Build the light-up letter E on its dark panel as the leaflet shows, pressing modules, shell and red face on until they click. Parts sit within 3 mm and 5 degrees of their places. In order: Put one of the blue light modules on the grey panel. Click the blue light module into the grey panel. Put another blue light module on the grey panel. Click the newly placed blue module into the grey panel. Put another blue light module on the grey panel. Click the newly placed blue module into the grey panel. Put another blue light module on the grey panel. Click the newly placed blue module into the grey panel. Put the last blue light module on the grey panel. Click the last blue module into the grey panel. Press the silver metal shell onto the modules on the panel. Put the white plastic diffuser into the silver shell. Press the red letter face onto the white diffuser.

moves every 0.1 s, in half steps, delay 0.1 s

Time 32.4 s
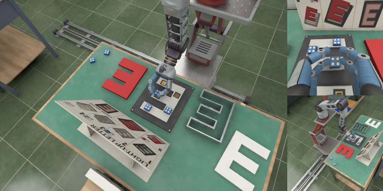C562 R505684353459563434415500552023t518480646i518519647m482521647r482479647e523551383

Rm500490497
Rr500510497
Rm500490497
hold
Rr500511497
hold
Rm500489497r500511496
hold
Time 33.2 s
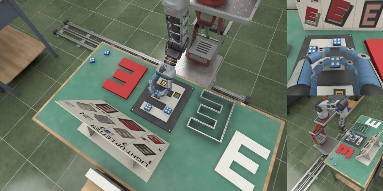C562 R505684353459563434415500552023t518480646i518519647m482521647r482479647e523551383

R500508500r500512496
R500514497m500488496
R500514497
R500512500
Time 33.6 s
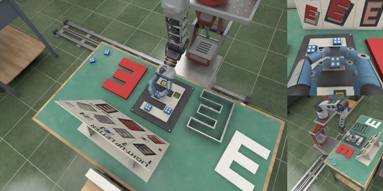C562 R505686353459563434415500552023t518480646i518519647m482521647r482480647e522553382

R500512500
R500510500r500512496
R500506500m500487496
hold
